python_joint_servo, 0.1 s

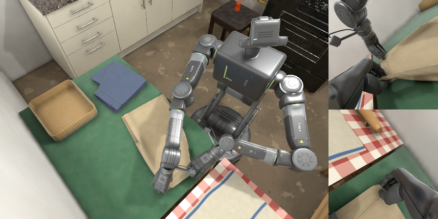R joints 94 -11 -78 20 67 -65 21, 709 19 797, -20 -4 -98, 96 19 -20, 6, tips 16 39 122, 21 59 124, 4 62 124, -12 58 122, -28 60 109. L joints 83 40 -88 112 21 -59 72, 576 71 799, 33 -11 -94, -89 29 -34, 5, tips 17 -41 121, 20 -60 124, 4 -61 124, -13 -59 122, -28 -61 110. Torso joints 177. Base. Camera 915 176 1871, -41 -34 -85, -63 78 0
right.servo_j([1.643, -0.185, -1.362, 0.353, 1.163, -1.141, 0.374])
right.gripper.move(0.006)
right.move_thumb(0.016, 0.039, 0.122)
right.move_index(0.021, 0.059, 0.124)
right.move_middle(0.004, 0.062, 0.124)
right.move_ring(-0.012, 0.058, 0.122)
right.move_little(-0.028, 0.060, 0.109)
left.servo_j([1.446, 0.693, -1.535, 1.955, 0.375, -1.027, 1.254])
left.gripper.move(0.005)
left.move_thumb(0.017, -0.041, 0.121)
left.move_index(0.020, -0.060, 0.124)
left.move_middle(0.004, -0.061, 0.124)
left.move_ring(-0.013, -0.059, 0.122)
left.move_little(-0.028, -0.061, 0.110)
torso.move(0.177)
base.move(0.000, 0.000, 0.000)

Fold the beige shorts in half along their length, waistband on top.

right.servo_j([1.645, -0.193, -1.360, 0.335, 1.165, -1.138, 0.364])
right.gripper.move(0.011)
right.move_thumb(0.015, 0.035, 0.123)
right.move_index(0.021, 0.059, 0.125)
right.move_middle(0.004, 0.061, 0.124)
right.move_ring(-0.012, 0.057, 0.121)
right.move_little(-0.028, 0.059, 0.109)
left.servo_j([1.446, 0.693, -1.535, 1.954, 0.375, -1.027, 1.254])
left.gripper.move(0.009)
left.move_thumb(0.015, -0.037, 0.123)
left.move_index(0.021, -0.061, 0.124)
left.move_middle(0.004, -0.061, 0.125)
left.move_ring(-0.013, -0.058, 0.122)
left.move_little(-0.028, -0.059, 0.110)
